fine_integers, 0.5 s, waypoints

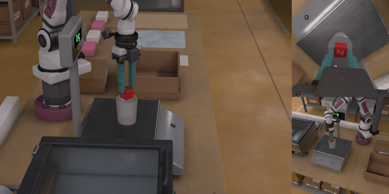R 369 25 1085, 0 0 -100, 0 -100 0, 29. Camera 1400 -836 1726, -66 60 -45, 67 74 1
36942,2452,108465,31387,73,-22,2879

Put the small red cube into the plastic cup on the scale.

36936,2436,103420,31389,64,-2,1891
